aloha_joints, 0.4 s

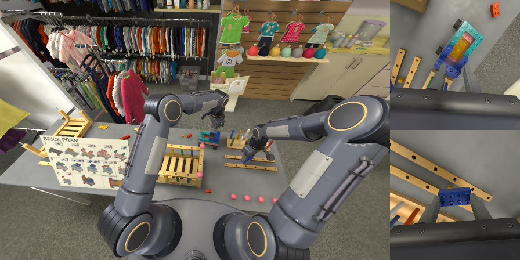R joints 2 34 -6 111 -30 37 -16, 427 -250 97, -1 -1 -100, -56 83 0, 57. L joints -24 65 7 59 -26 69 -25, 563 -54 150, 0 0 -100, 91 42 0, 33. Torso joints 541. Base. Camera 50 7 769, 62 6 -78, 10 -100 0
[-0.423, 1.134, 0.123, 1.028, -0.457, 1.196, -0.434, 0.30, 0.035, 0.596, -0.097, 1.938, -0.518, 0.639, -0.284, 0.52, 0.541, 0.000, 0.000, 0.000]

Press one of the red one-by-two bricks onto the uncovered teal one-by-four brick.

[-0.437, 1.102, 0.011, 1.059, -0.358, 1.164, 0.024, 0.22, 0.020, 0.621, -0.070, 1.911, -0.522, 0.649, -0.313, 0.41, 0.541, 0.000, 0.000, 0.000]
